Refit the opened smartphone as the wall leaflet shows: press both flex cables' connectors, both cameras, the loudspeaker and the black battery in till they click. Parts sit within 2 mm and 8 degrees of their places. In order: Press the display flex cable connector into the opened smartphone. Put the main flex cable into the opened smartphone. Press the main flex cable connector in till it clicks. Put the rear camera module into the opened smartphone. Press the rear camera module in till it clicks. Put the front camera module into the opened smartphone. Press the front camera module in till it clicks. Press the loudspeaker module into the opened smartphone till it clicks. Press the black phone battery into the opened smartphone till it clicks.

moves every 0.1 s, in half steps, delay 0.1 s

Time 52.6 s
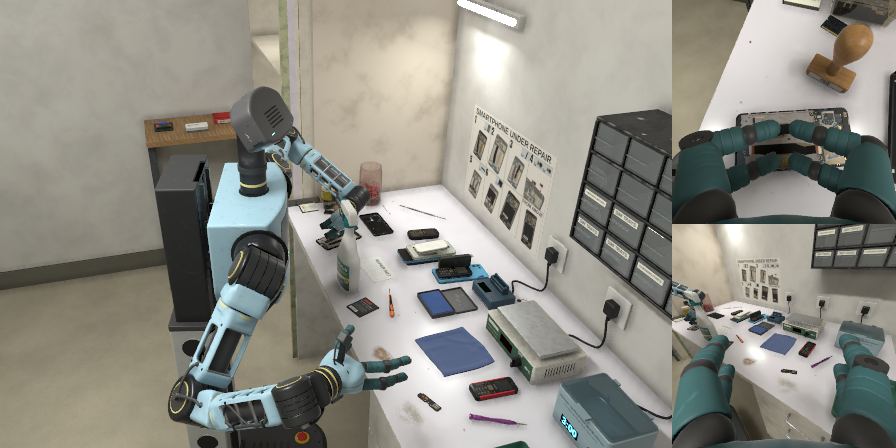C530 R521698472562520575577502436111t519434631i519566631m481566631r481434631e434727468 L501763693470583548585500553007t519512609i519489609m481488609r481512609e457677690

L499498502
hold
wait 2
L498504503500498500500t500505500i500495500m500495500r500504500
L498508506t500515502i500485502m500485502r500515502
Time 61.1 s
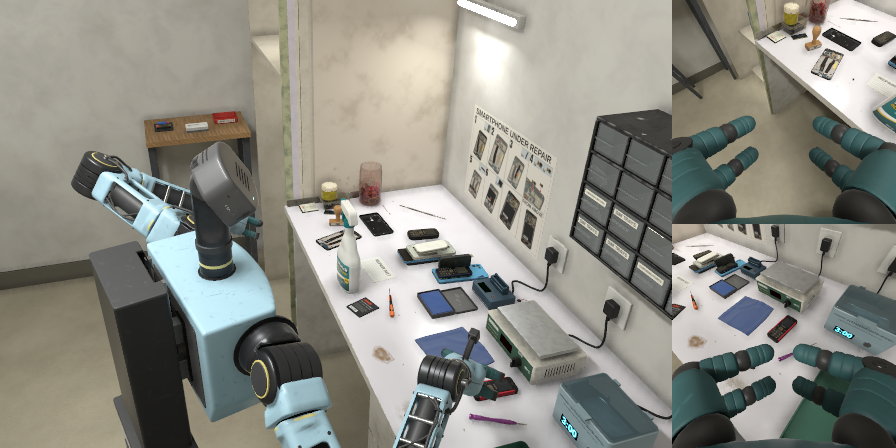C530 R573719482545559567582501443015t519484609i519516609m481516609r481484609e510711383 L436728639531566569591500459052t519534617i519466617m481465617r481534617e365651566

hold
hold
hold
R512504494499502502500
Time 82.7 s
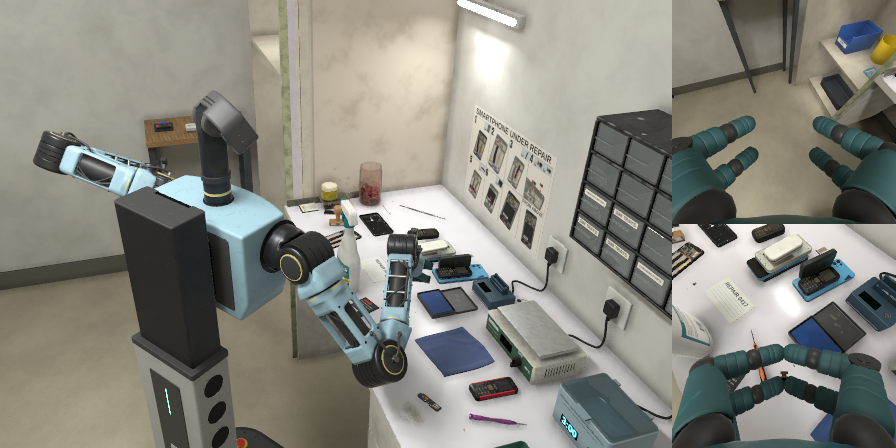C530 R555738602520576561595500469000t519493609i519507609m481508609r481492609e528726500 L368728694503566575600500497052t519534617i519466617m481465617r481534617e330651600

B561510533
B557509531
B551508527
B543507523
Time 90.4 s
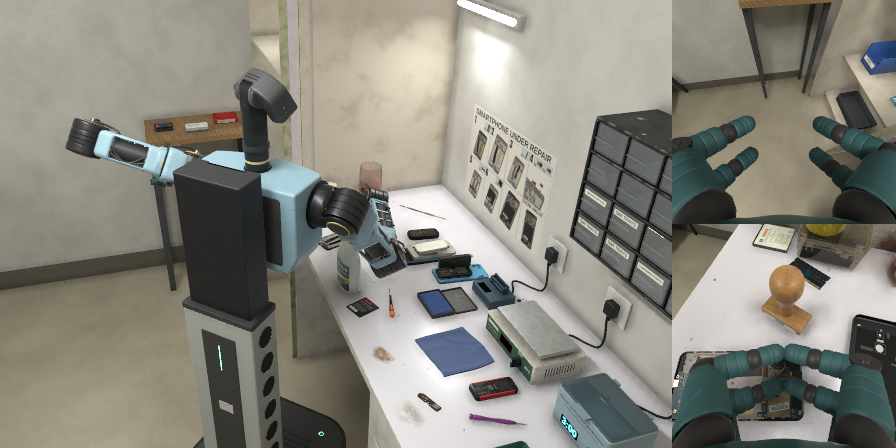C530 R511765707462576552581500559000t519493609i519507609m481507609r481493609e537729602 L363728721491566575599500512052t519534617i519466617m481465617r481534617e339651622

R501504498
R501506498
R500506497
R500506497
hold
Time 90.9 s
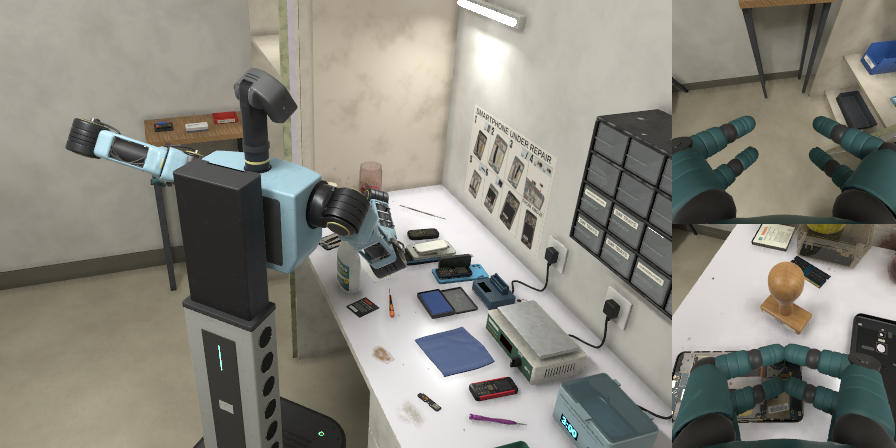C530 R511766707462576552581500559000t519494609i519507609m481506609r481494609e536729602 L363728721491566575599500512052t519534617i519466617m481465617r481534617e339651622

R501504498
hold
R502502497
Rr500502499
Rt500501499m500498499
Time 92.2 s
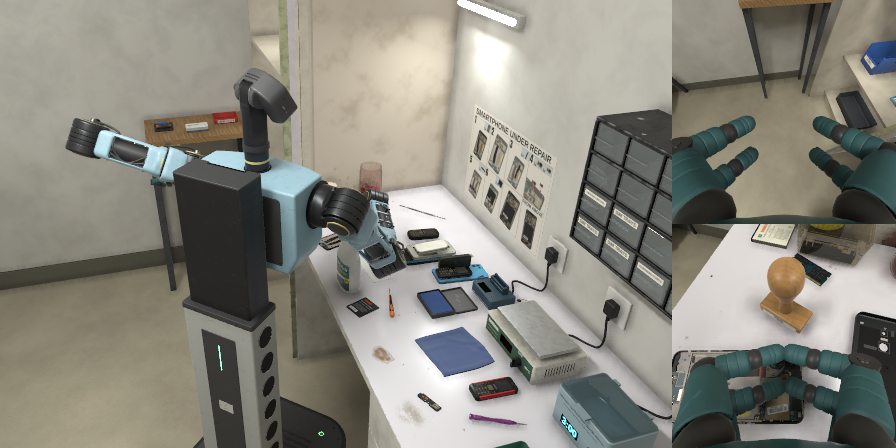C530 R511767707462577552581500559000t519494609i519507609m481507609r481494608e536729602 L363728721491566575599500512052t519534617i519466617m481465617r481534617e339651622

R500470497 L535500497500510500500
R504434495i500499499 L569502496500520500500t500490493i500510493r500490493
R509404492500502500500 L598504496497532500500t500492497i500508496m500508496r500492496
R525386479500508500500 L625506494497540500500t500493499i500509498m500509498r500491498
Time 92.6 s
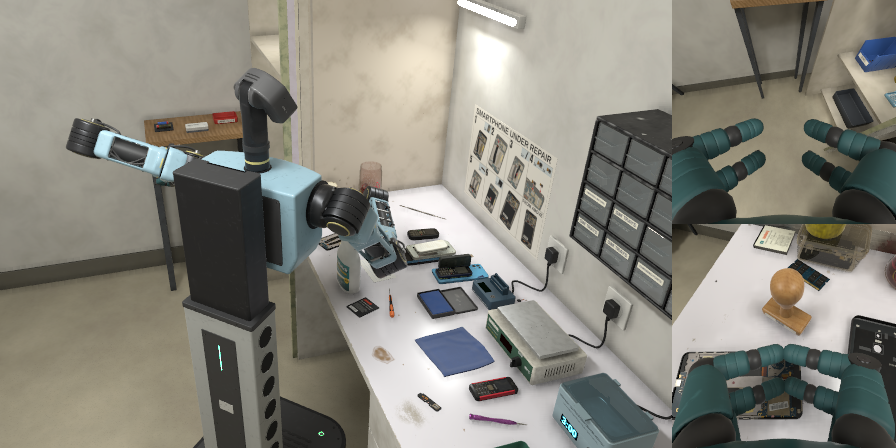C530 R511762706462576552581500559000t519493608i519507608m481507609r481494608e537729602 L368729721495566575600500507033t519524610i519475610m481475611r481525611e339651623

R543386462502516501500e543486478 L640508494497546500500i500506499m500506499r500494499
R563404443503526502500t500501500i500498499m500498499 L649508493497548500500t500495500i500505500m500505500r500495500
R577426429503534502500 L651508493497550500500t500499500i500501500m500501500r500499500
R588450419503538502500 L651508493496550502500t500498499i500503499m500503499r500497499
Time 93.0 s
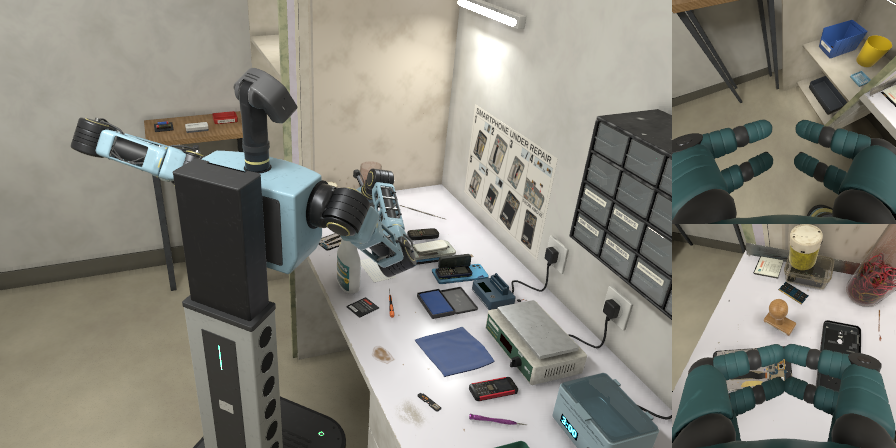C530 R518744701466576556586500552000t519493608i519507608m481507609r481494608e544727598 L391730721513568572598500482018t519517609i519482609m481482609r481518609e338654632

R593464415504542501500 L650508492496548499500t500498500i500503500m500503500r500497500
R594476414506542502500 L650508492497548500500t500498499i500502499m500503499r500497499
R597480414506542502500 L647508492497548500500t500497499i500504498m500504498r500496498
R597486414504542501500 L640508491497548500500t500499500i500501500m500501500r500499500
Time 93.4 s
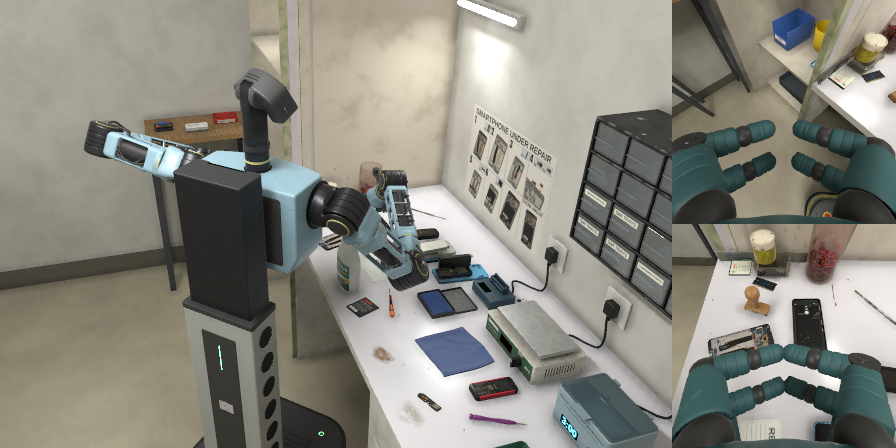C530 R533736688480574565595500530000t519493609i519507608m481507609r481494608e550728583 L417732720532570564589500455013t519515609i519485608m481485609r481515609e340662648

R598488412504544501500 L627508491497546500500t500498500i500503499m500503499r500497499
R598492412503544500500 L600506493497536500500t500501501i500499501m500499501r500501501
R598494412504544501500 L569502494499524502500i500499501r500501501
R595496412504544498500 L537500496500512500500
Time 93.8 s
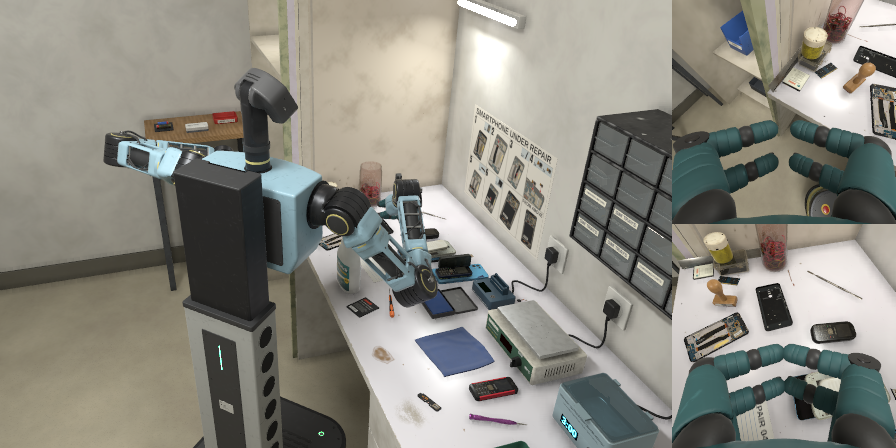C530 R552734672499571570600500502000t519493609i519507608m481507609r481494608e552727562 L442734718548571551573500432010t519513609i519487608m481487608r481513608e346678663

R595496412504544498500t500502499
R597496414504546498500
R597498414504546498500
R596498415504546498500
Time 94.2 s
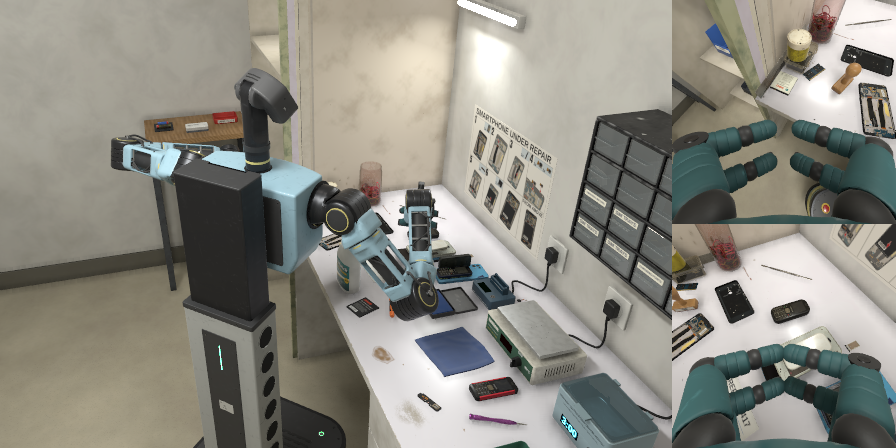C530 R567733659514569571598501480000t519494609i519507608m481507609r481494608e550727551 L445734718550571549571500429012t519514609i519486609m481486609r481514609e347680664

R592500420504544495500
R580500428502540497500
R567500438502534497500t500501500e477502474
R549500455501526498500
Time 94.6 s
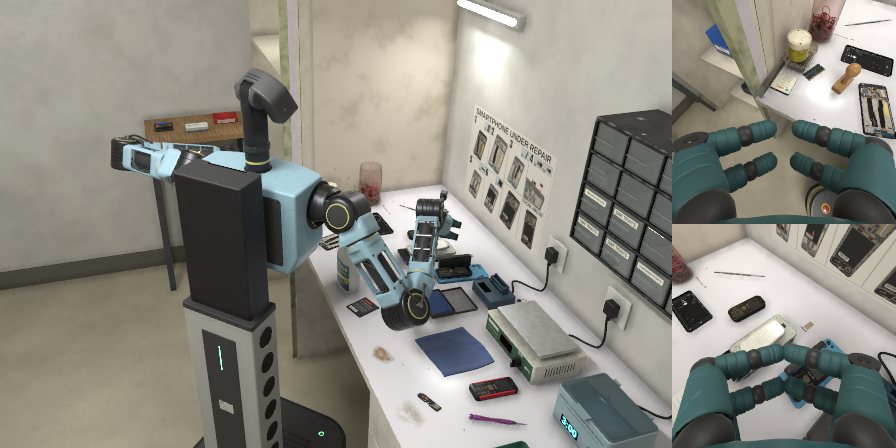C530 R583733645532567567590501456000t519494609i519507609m481507609r481494608e543728543 L445734718550571549571500429012t519514609i519486609m481486609r481514609e347680664

R535500469501518498500
R518500484t500501499
hold
hold
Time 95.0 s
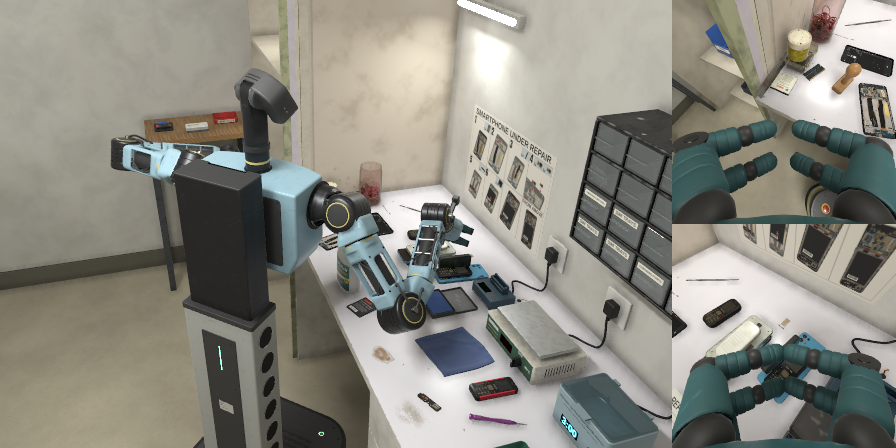C530 R590733639540566563584501445000t519494609i519507609m481507609r481494608e541728540 L445734718550571549571500429012t519514609i519486609m481486609r481514609e347680664

Ri500499499
hold
hold
B497501494
B493503484
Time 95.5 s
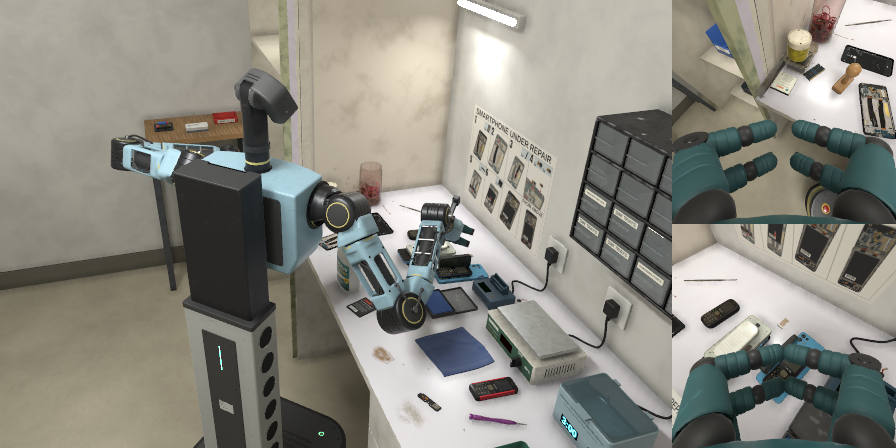C530 R591733639541566563583500445000t519494609i519507609m481507609r481494608e541728540 L445734718550571549571500429012t519514609i519486609m481486609r481514609e347680664

R498498496 B488506472
B483509461
B478511450
B474513441
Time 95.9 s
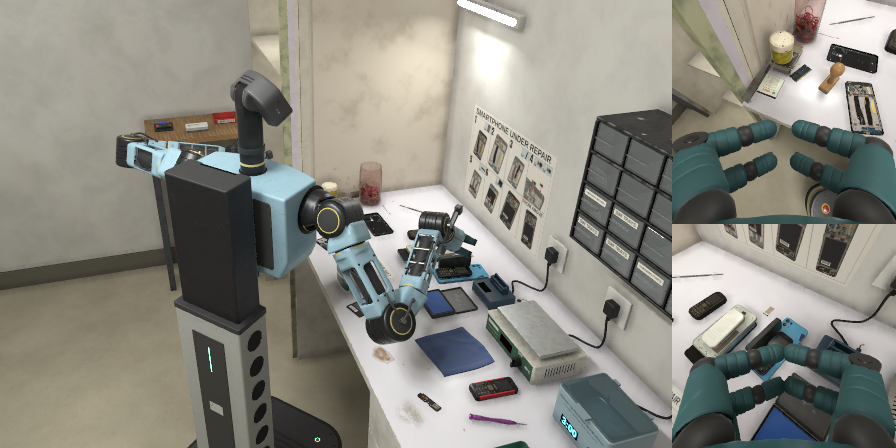C530 R590733618548566558577500436000t519494609i519507609m481507609r481494608e529728525 L454734713555571544562500422012t519514609i519486609m481486609r481514609e351679670

Ri500498499 B471515433
B468516427
B466517422
B465518419
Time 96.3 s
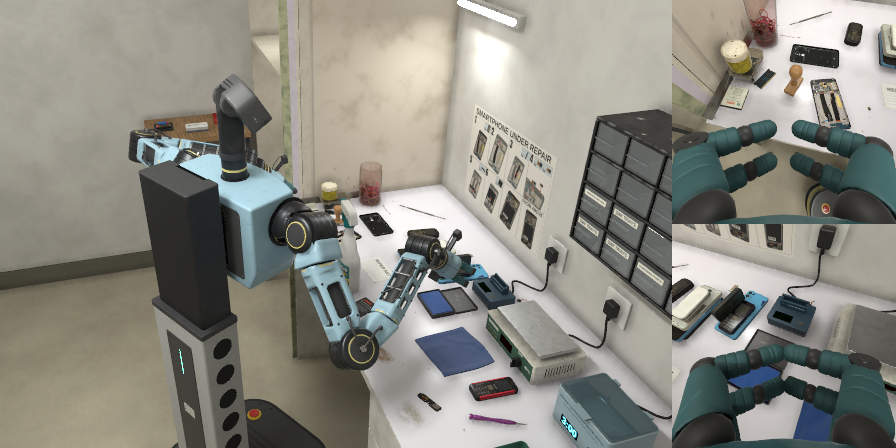C530 R584733586557566549564501424000t519494609i519507609m481507609r481494608e512728508 L466734703562571533548500412012t519514609i519486609m481486609r481514609e356680677

B464519417
R497498500498500499500 B465519418
B466519421
B467517425
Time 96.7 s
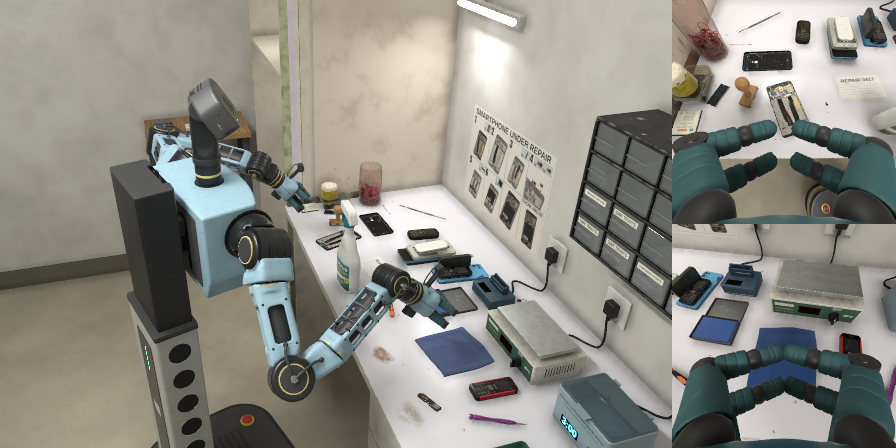C530 R567733544567566534545500411000t519494609i519507609m481507609r481494608e479728486 L480734686568571518526500403012t519514609i519486609m481486609r481514609e367680687

B470515431
B473514438
B477512447
B481509457
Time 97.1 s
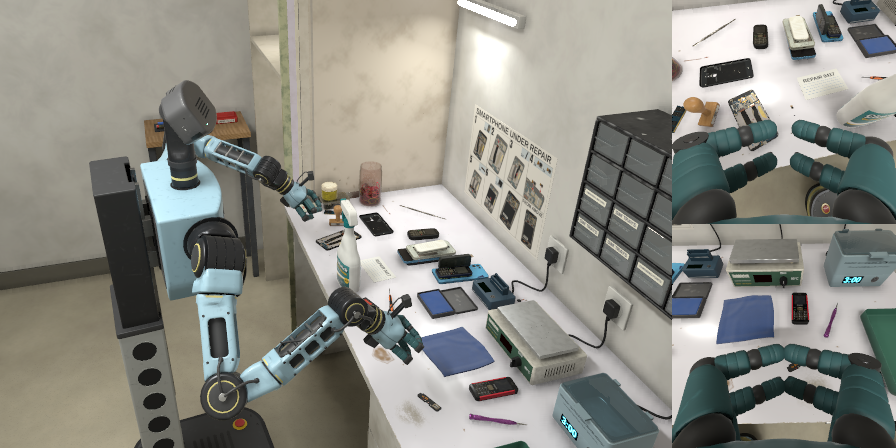C530 R546733515572566520527500404000t519494609i519507609m481507609r481494608e447728474 L488734671570571505506500400012t519514609i519486609m481486609r481514609e379680694

R500500500 B486506468
B491504479
hold
hold
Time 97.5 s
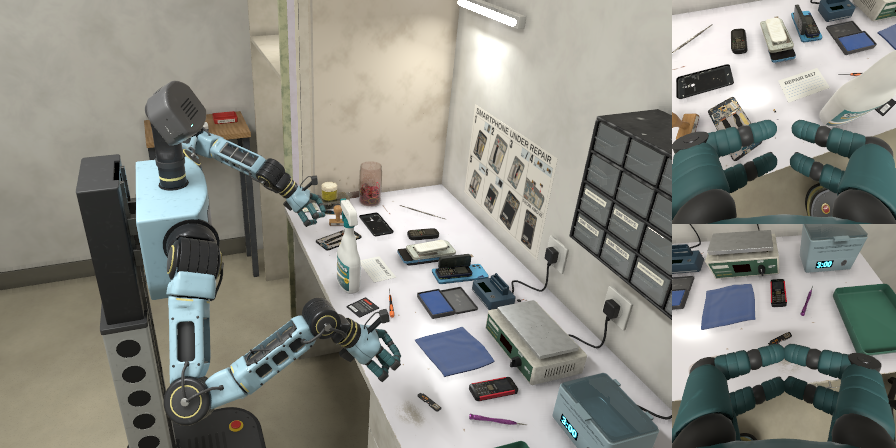C530 R535733503574566514518500402000t519494609i519507609m481507609r481494608e430728471 L491734663570571499498500400012t519514609i519486609m481486609r481514609e385680696

Rm500498499
hold
hold
hold
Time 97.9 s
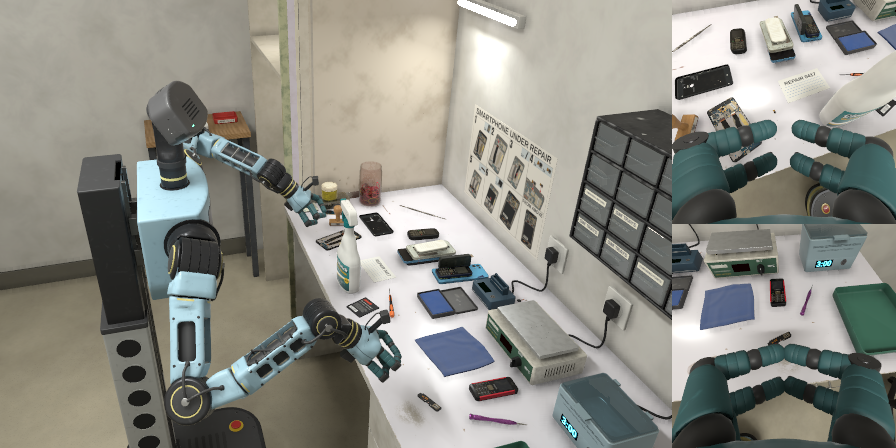C530 R536733503574566514518500402000t519494609i519507609m481507609r481494608e430728471 L491734664570571499498500400012t519514609i519486609m481486609r481514609e385680696

L507500501500508500500
L519504502500518503500
L537506504502536504500
L552510506501554506500
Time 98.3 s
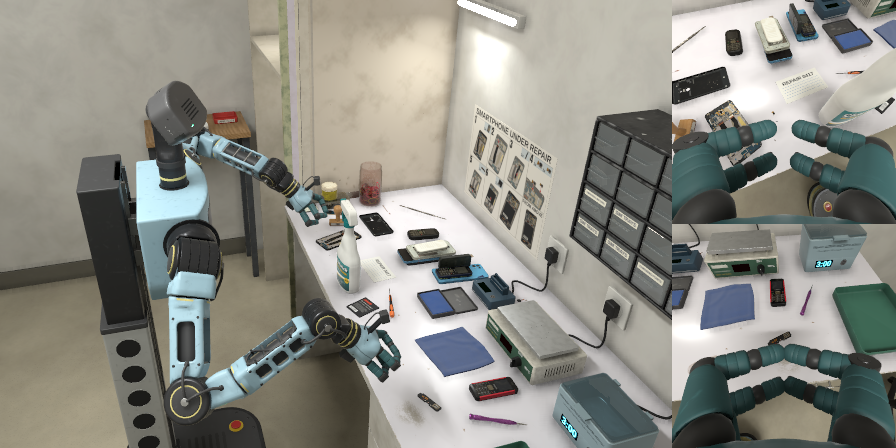C530 R535733503574566514518500402000t519494609i519507609m481507609r481494608e430728471 L494735664569572492489500401012t519514609i519486609m481486609r481514609e387681696

L565514508502568504500
L573516507502576504500
L576524507502580504500
L573534505502582504500
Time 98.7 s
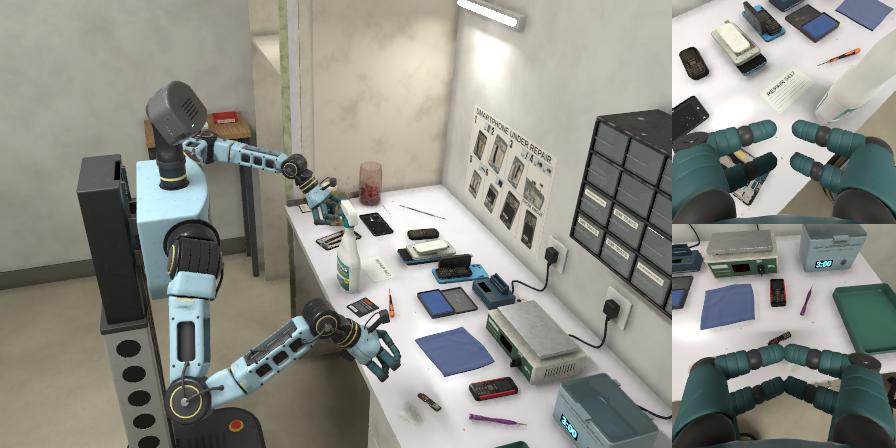C530 R535733504574566514518500402000t519494609i519507609m481507609r481494608e430728471 L505737665559575470454500411012t519514609i519486609m481486609r481514609e395687696

L563558504503574502500
L549580503503562500500
L530594501503538500500
L514594501503520500500
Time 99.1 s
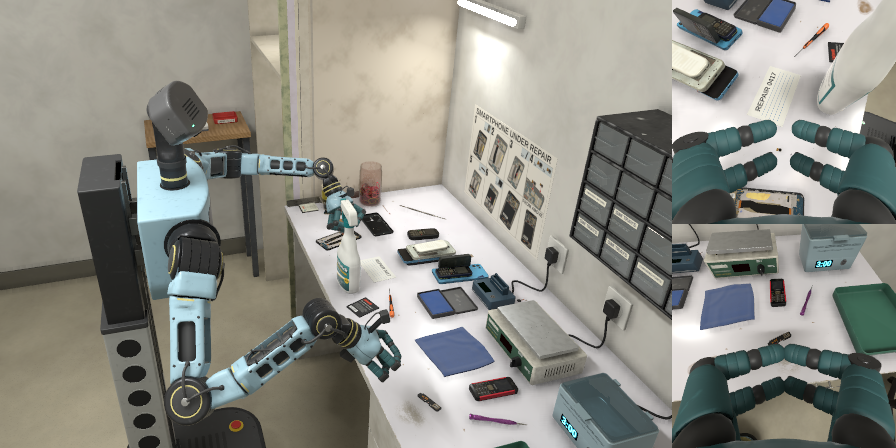C530 R536733504574566514518500402000t519494609i519507609m481507609r481494608e430728471 L515748665540576448422499438012t519514609i519486609m481486609r481514609e415698690

L503576502
L498552503
L496526502
hold
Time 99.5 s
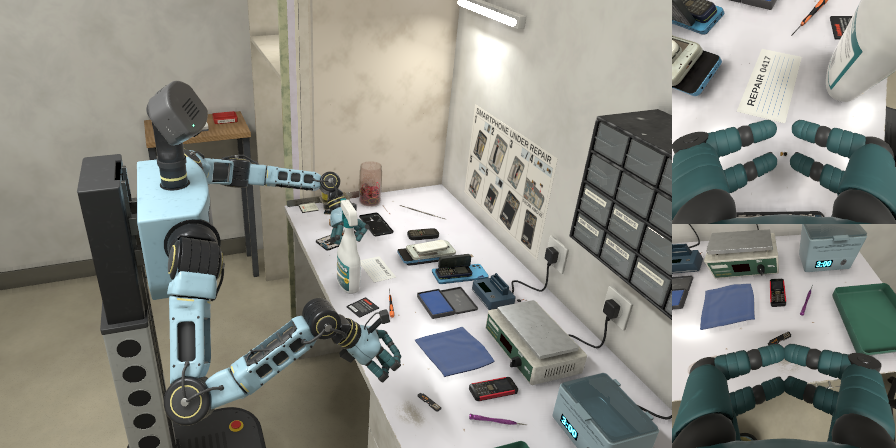C530 R535733503574566514518500402000t519494609i519507609m481507609r481494608e430728471 L516760665537576447418500442012t519514609i519486609m481486609r481514609e421704685

hold
hold
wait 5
L500510497500504500500
L499522494500506500500
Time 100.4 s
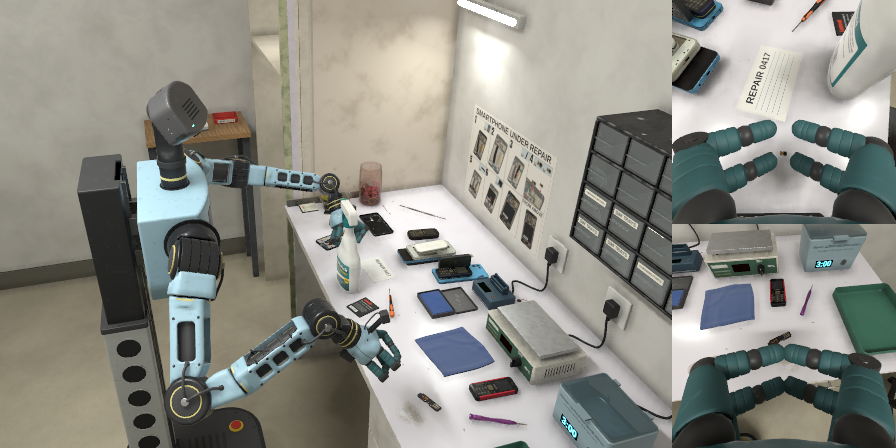C530 R535733503574566514518500402000t519494609i519507609m481507609r481494608e430728471 L516761665537576448419500442012t519514609i519486609m481486609r481514609e421704685

L501530493500508500500
L499528494500506500500
L500522497
L497518500
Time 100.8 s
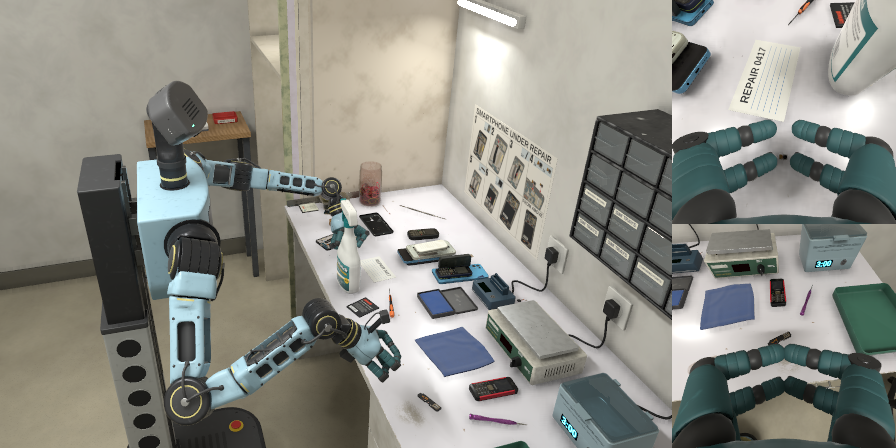C530 R536733503574566514518500402000t519494609i519507609m481507609r481494608e430728471 L516765664535576446416500445012t519514609i519486609m481486609r481514609e423706683

L498512499
L498510499
L498506499
L497504500
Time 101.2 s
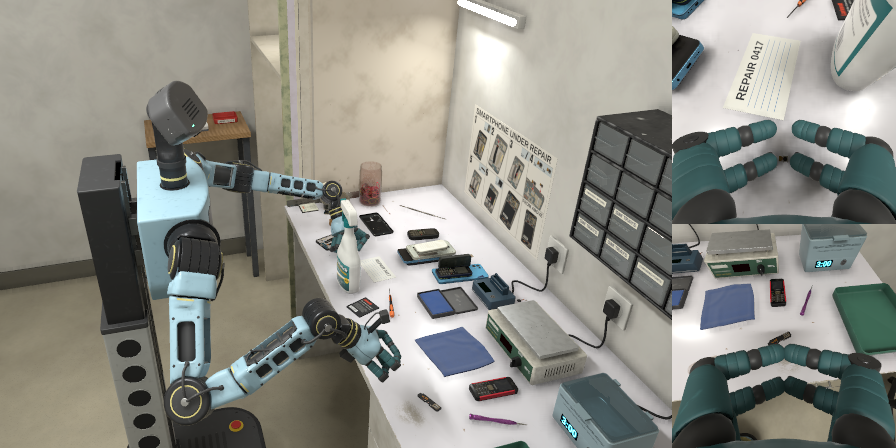C530 R535733503574566514518500402000t519494609i519507609m481507609r481494608e430728471 L516768664535576446416500446012t519514609i519486609m481486609r481514609e424707682

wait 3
Lm500500501
hold
Lr500501501
hold
Lm500500501
hold
Lt500495500i500505500m500505500r500496500
Lr500495500
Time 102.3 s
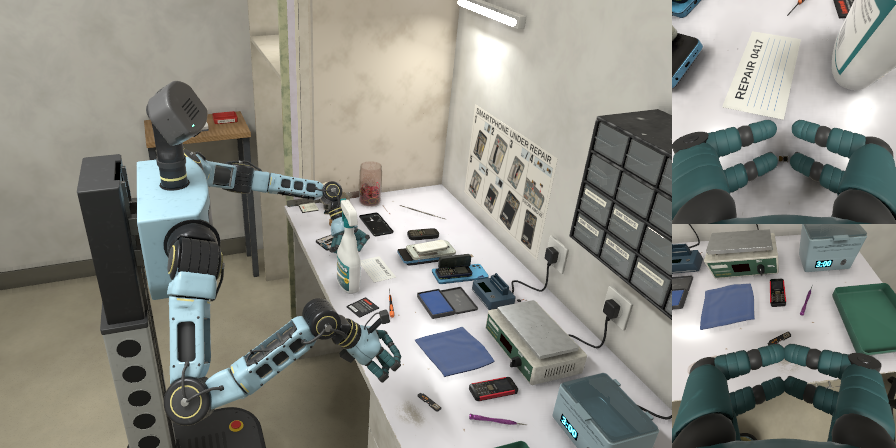C530 R535733503574566514518500402000t519494609i519507609m481507609r481494608e430728471 L516768664535577446416500446012t519514609i519486609m481486609r481514609e424707682

Ri500499499 Lt500495500m500505500
Lt500495500i500505500m500505500r500495500
Lt500495500i500505500m500505500r500495500
hold
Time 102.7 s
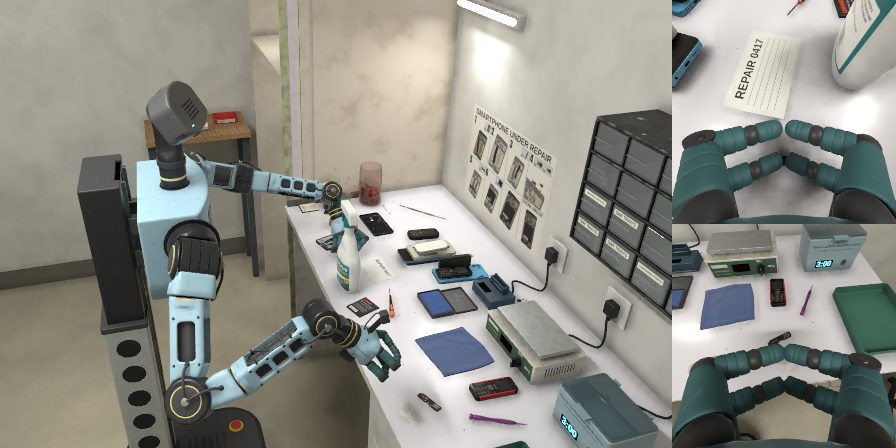C530 R535733503574566514518500402000t519494609i519507609m481507609r481494608e430728471 L516768664535577446416500446000t519508609i519492609m481492609r481508609e424707682

Lt500500499i500500499m500501499r500499499
L498498499t500500498i500501498m500502498r500498498
Ri500498499 L498492499
L498480499t500499499i500502498m500503498r500497498
L498466499i500501499r500498498
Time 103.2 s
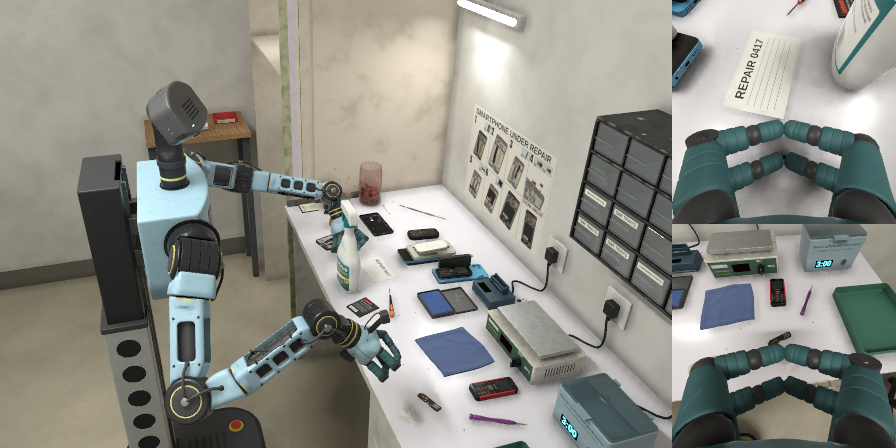C530 R536733503574566514518500402000t519494609i519507609m481507609r481494608e430728471 L516768664535577446416500446000t519507608i519493608m481492609r481508609e424707682

L500446500m500502499
L502428504500496500500
L507416521500476500500i500501500
L510416539500450500500m500502498r500498499
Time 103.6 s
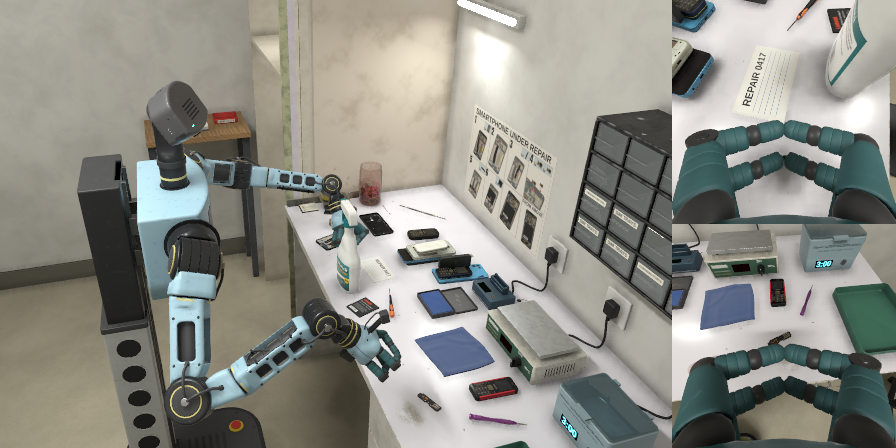C530 R535733503574566514518500402000t519494609i519507609m481507609r481494608e430728471 L517760665535577446416500445000t519506608i519493608m481492609r481508609e422704684

L515432555500428500500
L517454565498414499500
L518474571498408499500
L517486572500406497500
